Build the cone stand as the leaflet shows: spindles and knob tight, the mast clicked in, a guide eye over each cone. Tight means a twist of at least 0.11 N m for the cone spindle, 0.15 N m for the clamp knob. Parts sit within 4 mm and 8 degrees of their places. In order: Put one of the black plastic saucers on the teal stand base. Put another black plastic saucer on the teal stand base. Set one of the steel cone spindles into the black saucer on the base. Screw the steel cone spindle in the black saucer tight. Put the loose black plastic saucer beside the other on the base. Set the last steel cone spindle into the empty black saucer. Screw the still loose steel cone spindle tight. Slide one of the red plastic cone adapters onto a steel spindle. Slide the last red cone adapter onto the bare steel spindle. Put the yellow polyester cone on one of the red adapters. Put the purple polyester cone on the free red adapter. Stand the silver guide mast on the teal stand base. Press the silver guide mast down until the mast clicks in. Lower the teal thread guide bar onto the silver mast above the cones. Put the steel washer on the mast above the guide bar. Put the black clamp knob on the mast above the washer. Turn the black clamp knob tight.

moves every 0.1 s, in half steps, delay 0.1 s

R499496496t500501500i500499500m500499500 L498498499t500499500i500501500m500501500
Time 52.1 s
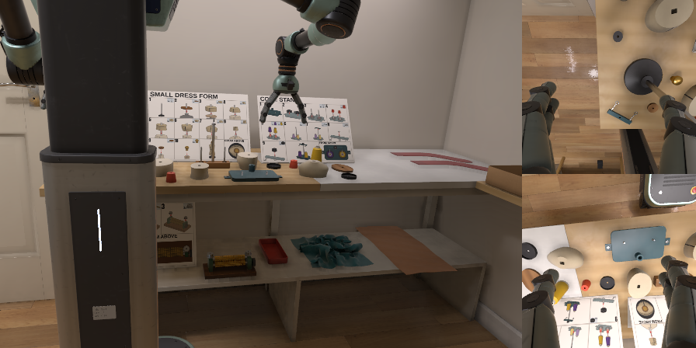C515 R523538582500600500402500482126t500425646i512574647m488574647e547460508 L334538590500600500598500518126t500575645i512426647m488426647e347504515

R494500493t500509500i500491500m500491500 L491498496t500491500i500509500m500509500
R485508487t500512500i500488500m500488500 L482498494t500488500i500512500m500512500
R470518478t500511500i500489500m500489500 L465498490t500489500i500511500m500511500
R456528471t500508499i500490499m500490499 L445498486t500491500i500511500m500511500
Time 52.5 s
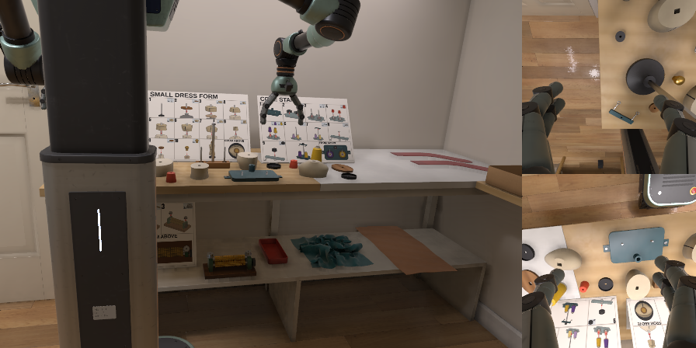C515 R519540580500600500402500482109t500436646i512562647m488562647e546464507 L330538589500600500598500518110t500564646i512437647m488437647e344504514

R442538463t500507500i500489500m500489500 L428500482t500493500i500511500m500511500
R430546455t500506500i500489500m500489500 L415500481t500494500i500511500m500511500
R427550452t500506500i500488500m500488500 L415498481t500494500i500511500m500511500
R426554450t500507500i500489500m500489500 L424498483t500494500i500504500m500504500
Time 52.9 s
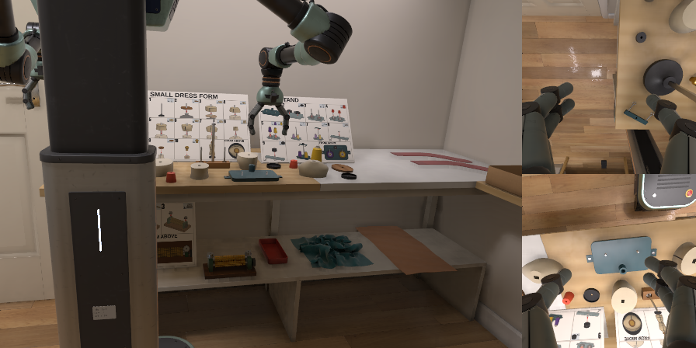C515 R505550571500600500402500482088t500444646i512550647m488550647e538481499 L313538586500600500598500518089t500556646i512450647m488450647e330502511

R430554447t500508500i500489500m500489500 L443498487t500493500i500504500m500504500
R437554443t500508500i500495500m500495500 L463498490t500492500i500503500m500503500
R440558438t500509500i500495500m500495500 L478498493t500495500i500508500m500508500
R445556435t500509500 Lt500500499i500502500m500502500
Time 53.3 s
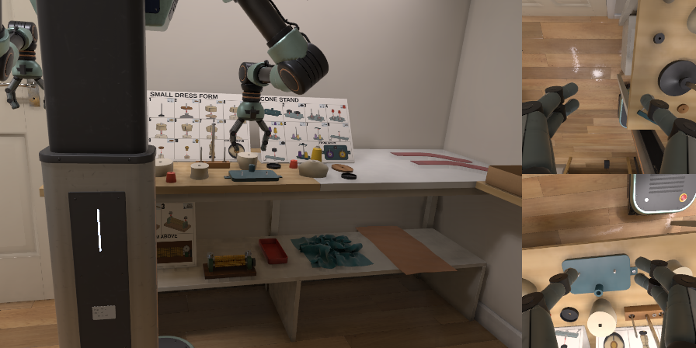C515 R491563560500600500402500482070t500453646i512541647m488541647e522498486 L304538584500600500598500518076t500548646i512455647m488455647e323500509

R448558430t500498500i500499500m500499500 Lt500501500i500501500m500501500
R454558427t500508499i500491499m500491499 Lt500487499i500508499m500508499
R459558423t500504500i500499500m500499500 Lt500498500i500498500m500498500
R465556424t500509499i500494499m500494499
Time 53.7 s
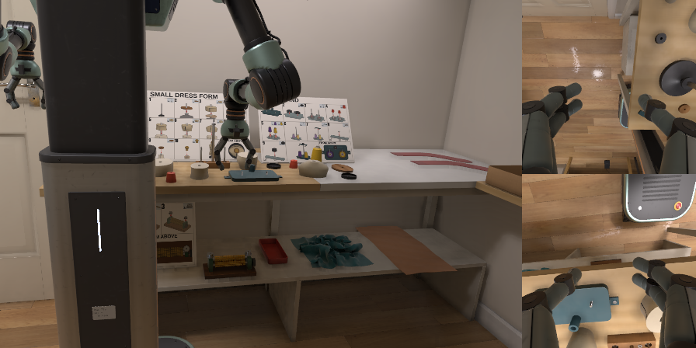C515 R481576544500600500402500482058t500460645i512535646m488535646e505505469 L304538584500600500598500518065t500542646i512460646m488460646e323500509

R469556421t500501500i500503500m500503500
R474556420
R479556414
R486554415
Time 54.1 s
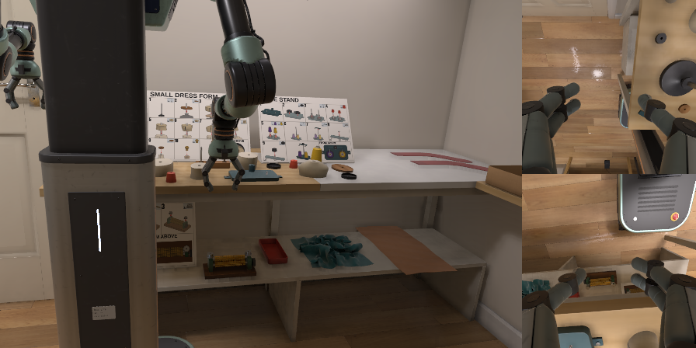C515 R475589527500600500402500482058t500461645i512537646m488537646e492503454 L304538584500600500598500518075t500546646i512455647m488455647e323500510

R490554416
R492560416
R493560430
R493558444
